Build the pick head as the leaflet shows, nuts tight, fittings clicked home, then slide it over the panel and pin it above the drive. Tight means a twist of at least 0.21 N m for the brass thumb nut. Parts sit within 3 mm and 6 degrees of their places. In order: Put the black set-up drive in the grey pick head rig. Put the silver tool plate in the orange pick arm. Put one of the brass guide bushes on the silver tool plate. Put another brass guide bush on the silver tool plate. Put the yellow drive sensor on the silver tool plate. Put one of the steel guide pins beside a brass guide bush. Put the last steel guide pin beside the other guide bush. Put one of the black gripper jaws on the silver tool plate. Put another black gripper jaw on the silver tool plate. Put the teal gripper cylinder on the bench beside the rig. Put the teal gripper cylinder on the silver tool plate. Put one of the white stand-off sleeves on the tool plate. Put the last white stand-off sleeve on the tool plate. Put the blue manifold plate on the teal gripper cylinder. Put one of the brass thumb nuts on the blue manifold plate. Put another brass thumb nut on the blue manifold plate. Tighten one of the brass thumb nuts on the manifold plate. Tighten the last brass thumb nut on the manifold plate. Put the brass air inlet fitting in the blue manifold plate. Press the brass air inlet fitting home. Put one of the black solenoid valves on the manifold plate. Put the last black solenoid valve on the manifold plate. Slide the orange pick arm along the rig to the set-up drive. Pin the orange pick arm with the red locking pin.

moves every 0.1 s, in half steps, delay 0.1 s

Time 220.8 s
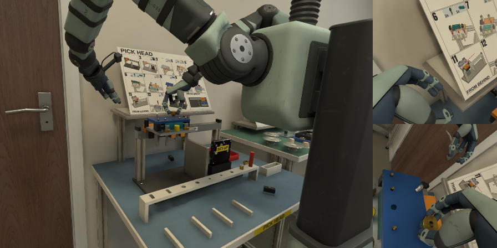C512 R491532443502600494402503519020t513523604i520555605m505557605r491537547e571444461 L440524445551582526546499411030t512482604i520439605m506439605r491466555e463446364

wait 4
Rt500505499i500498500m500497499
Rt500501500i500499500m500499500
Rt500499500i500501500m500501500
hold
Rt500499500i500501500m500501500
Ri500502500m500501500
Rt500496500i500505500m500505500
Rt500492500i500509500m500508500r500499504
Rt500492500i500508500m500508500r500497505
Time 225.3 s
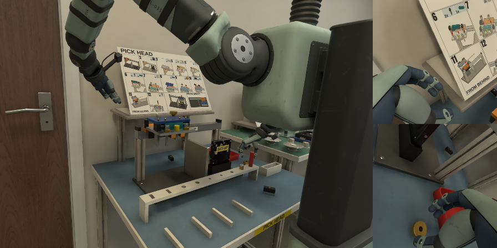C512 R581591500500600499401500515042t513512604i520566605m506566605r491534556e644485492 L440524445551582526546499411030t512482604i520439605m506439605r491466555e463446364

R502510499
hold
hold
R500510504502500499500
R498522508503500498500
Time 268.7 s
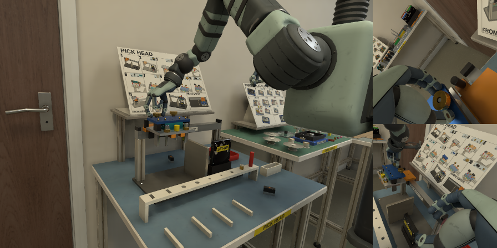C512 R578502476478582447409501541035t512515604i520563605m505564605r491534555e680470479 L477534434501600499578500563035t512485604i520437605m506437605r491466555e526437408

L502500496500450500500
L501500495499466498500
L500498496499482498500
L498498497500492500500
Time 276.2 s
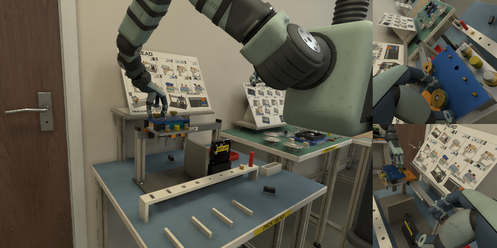C512 R578502476478582447409501541035t512515604i520563605m505564605r491534555e681470479 L477534434502600499438500422035t512485604i520437605m505437605r491466555e492444374

L500500500499390503500m500500501
L500500500500390500500i500499500
L500500500499390503500
L500498500499392503500i500498501
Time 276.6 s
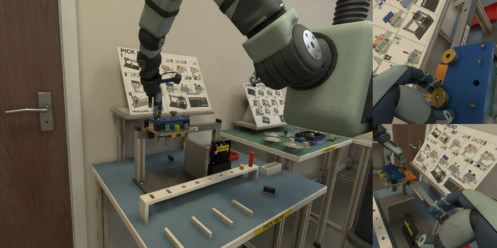C512 R578502476478582447409501541035t512515604i520563605m505564605r491534555e680470479 L477534434502600499522498403035t513485604i520437605m505436606r491466555e501434367

L501498502499394503500i500499500
L501498502501396502500e560476588
L503498501501396502500i500501500
L502496499500394500500
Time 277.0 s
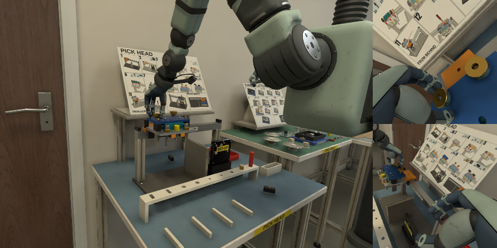C512 R578502476478582447409501541035t512515604i520563605m505564605r491534555e680470480 L477534434501600499583498444035t513485604i520436605m505437606r491466555e514428383

L500498500498392501500
L500498500499388503500
L502500499501388502500
L502500499500388500500
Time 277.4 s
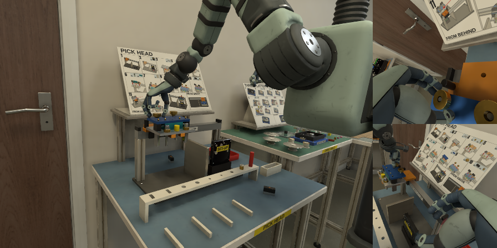C512 R578502476478582447409501541035t512515604i520563605m505564605r491534555e680470479 L477534434501600499600499509035t513485604i520437605m505436606r491466555e524430398

L501500497500388500500
L501500497500404500500
L501500497500426500500
L501500497500448500500
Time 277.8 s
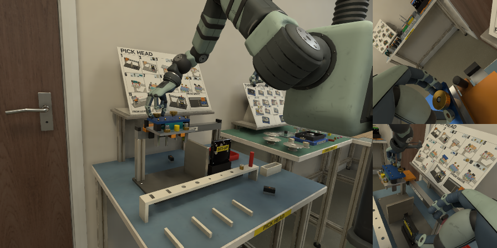C512 R578502476478582447409501541035t512515604i520563605m505564605r491534555e680470479 L477534434501600499568500573035t513485604i520437605m505436606r491466555e525439410

L502500496500466500500
L500500496500482500500
hold
hold
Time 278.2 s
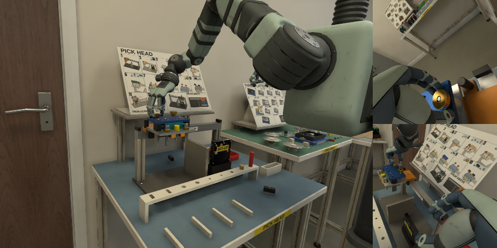C512 R578502476478582447409501541035t512515604i520563605m505564605r491534555e681470479 L477534434501600499551500586035t513485604i520437605m505436606r491466555e523444414

L501500497
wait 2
Lt500498500i500503500m500503500
Lt500495500i500505500m500506500
L498498497i500505500
Lt500496500i500505500m500506500
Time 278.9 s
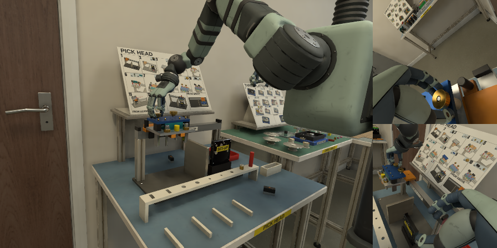C512 R578502476478582447409501541035t512515604i520563605m505564605r491534555e681470479 L477534434501600499551500586027t513481604i520441605m505441606r491466555e523444414

L500498496t500496500i500505500m500505500
hold
Lt500499500i500501500m500502499
Lt500493498i499504499m500504498
Lt501486496i499507498m500507497r500500498
Lt501483495i499509497m500508497
Lr500500498
Li498510497m499508497r500500498
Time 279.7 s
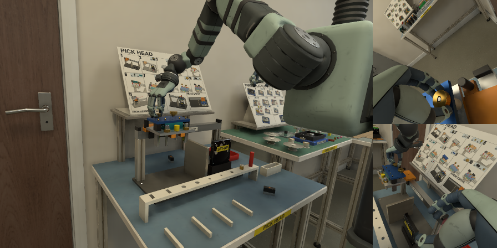C512 R578502476478582447409501541035t512515604i520563605m505564605r491534555e681470479 L477534434501600499551500586019t513478604i520445605m506446605r491466553e523444414

L499498498500506500500t501484495r500500498
L499498498500524500500r500500498
L501498497500548500500
L498498497500576500500r500500498
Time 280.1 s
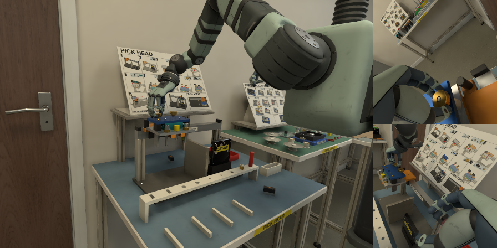C512 R578502476478582447409501541035t512515604i520563605m505564605r491534555e681470479 L477534434501600499565500576019t513478604i520445605m505446605r491466551e524441412

L498498497502598499500
L498498497502608499500
L498500497502610499500r500499498
L498500497502610499500
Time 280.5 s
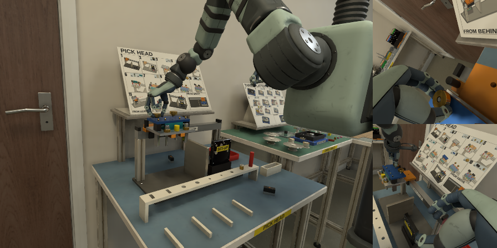C512 R578502476478582447409501541035t512515604i520563605m505564605r491534555e681470479 L477534434501600499599499512019t513478604i520445605m505446605r491466549e525432401

L498500497502610499500e448474415
L498500497502608499500
L500502496502606499500r500499499e434498407
L500502496500606500500e451506429
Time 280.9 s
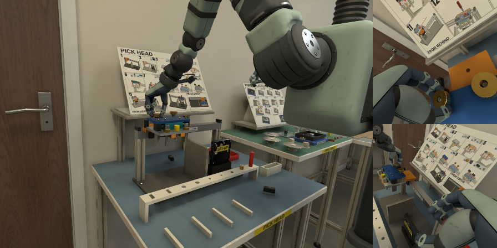C512 R578502476478582447409501541035t512515604i520563605m505564605r491534555e681470479 L477534435502600499585498447019t513478604i520445605m505446605r491465548e517428387

L500502496500610500500e447518436
L500502496500612500500
L499502494501612497500
L499502494501610497500
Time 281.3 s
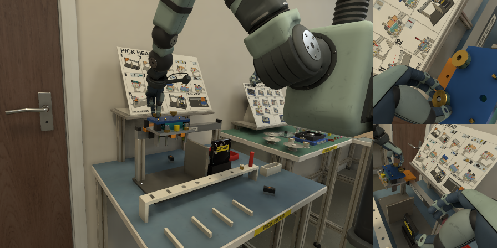C512 R578502476478582447409501541035t512515604i520563605m505564605r491534555e681470479 L477534435501600499524499403019t513478604i520445605m505446605r491464547e506431373

L499502494502610499500
L500502493500610500500t499485496
L500500493500610500500e459552538
L499500494497610499500
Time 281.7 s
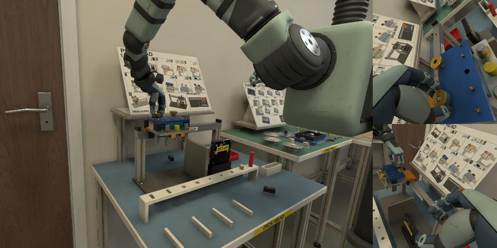C512 R578502476478582447409501541035t512515604i520563605m505564605r491534555e681470479 L477534435501600500439501421019t512477604i520444605m505446605r491464547e494442374

L498500492499610498500
L499500494498610501500
L499500494498604501500
L497500495498586501500
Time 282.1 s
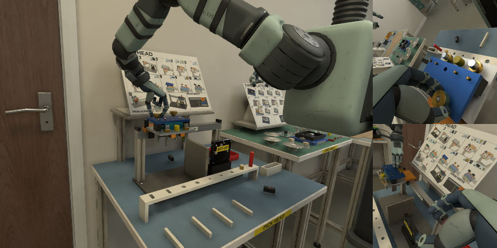C512 R578502476478582447409501541035t512515604i520563605m505564605r491534555e681470479 L478534435501600500403501478019t511477604i520444606m504445605r491464547e491450383

L497500495497562499500
L498500492498532501500t503486496i499511497m500510497
hold
hold
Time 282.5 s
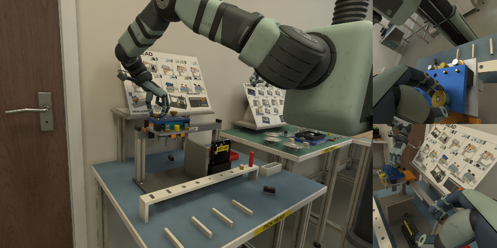C512 R578502476478582447409501541035t512515604i520563605m505564605r491534555e681470479 L478534435501600500401501515019t510477604i520445606m504445606r491464547e491456392

L500500496500500500500
hold
hold
Lt504485496m501508497
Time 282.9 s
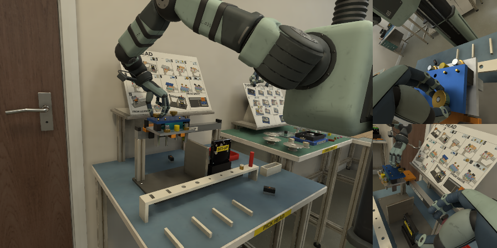C512 R578502476478582447409501541035t512515604i520563605m505564605r491534555e681470479 L478534435501600501401501516019t511477604i520445605m505446606r491464547e491456392

Lt503488497i499508498m500507498
L497500495498496501500t501495499i500503499m500503499
L496500493496494500500t499500500i500499500m499500500
L496500493496490500500t500501500m500499500
L497502495498488501500
L497502495498476501500t501501500i500499500m500500499
